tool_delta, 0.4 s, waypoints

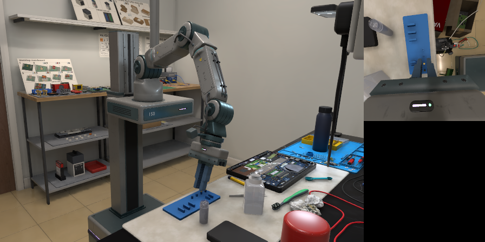R 63 371 758, -23 94 -25, -70 2 71, 12. Base. Camera 409, 1 23 97, 100 -2 0

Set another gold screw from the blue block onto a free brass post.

R498499506500500500500 B500500500
